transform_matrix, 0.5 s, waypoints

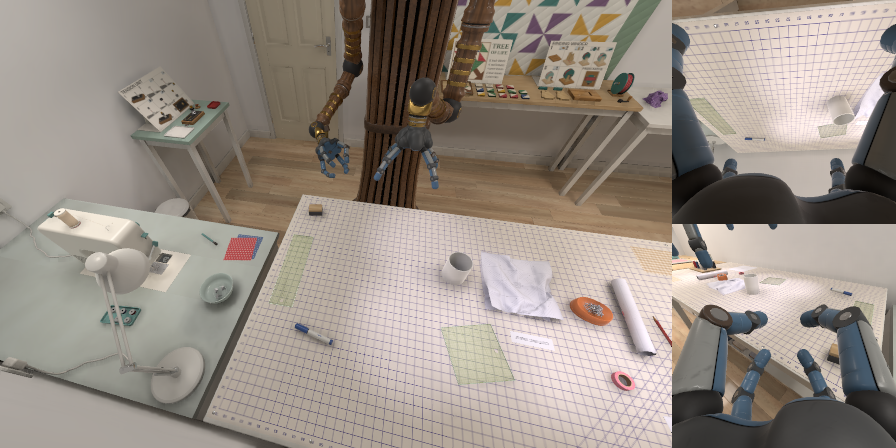R 443 -226 1049, 81 58 -14, 33 -63 -70, 70, tips 0 -45 179, 45 0 179, 0 45 179, -44 0 179. L 571 65 1149, 31 -1 -95, -62 76 -21, 195, tips 0 137 159, 137 0 162, 0 -139 161, -137 0 162. Base. Camera 1404 -1 1811, -63 -17 -76, -21 98 -4
right matrix: 0.491 0.333 0.805 0.443 -0.517 -0.632 0.577 -0.226 0.701 -0.700 -0.138 1.049; gripper: 0.070; thumb: 0.000 -0.045 0.179; index: 0.045 0.000 0.179; middle: 0.000 0.045 0.179; ring: -0.044 0.000 0.179
left matrix: -0.723 -0.618 0.309 0.571 -0.651 0.759 -0.007 0.065 -0.230 -0.206 -0.951 1.149; gripper: 0.195; thumb: 0.000 0.137 0.159; index: 0.137 0.000 0.162; middle: 0.000 -0.139 0.161; ring: -0.137 0.000 0.162
base: 0.000 0.000 0.000

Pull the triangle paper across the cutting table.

right matrix: 0.490 0.333 0.806 0.442 -0.516 -0.634 0.576 -0.225 0.703 -0.698 -0.139 1.050; gripper: 0.071
left matrix: -0.723 -0.618 0.309 0.570 -0.651 0.759 -0.008 0.065 -0.229 -0.207 -0.951 1.149; thumb: 0.000 0.138 0.158; index: 0.138 0.000 0.161; middle: 0.000 -0.138 0.161; ring: -0.138 0.000 0.161
base: -0.028 0.144 -0.005
